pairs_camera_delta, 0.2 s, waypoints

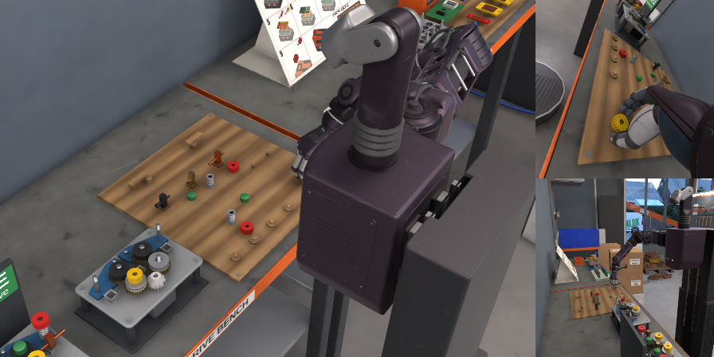R 101 -9 1646, -3 74 67, -90 27 -34, 37, tips 12 15 104, 20 64 105, 5 64 106, -8 33 56, -18 33 50. Base. Camera 1990, 3 -75 -67

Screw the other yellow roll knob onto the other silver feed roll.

position x=+0 y=+1 z=+2 grip=+1 thumb thumb_x=+0 thumb_y=+0 thumb_z=+0 index index_x=+0 index_y=+0 index_z=+0 middle middle_x=+0 middle_y=+0 middle_z=+0 ring ring_x=+0 ring_y=+0 ring_z=+0 little little_x=+0 little_y=+0 little_z=+0
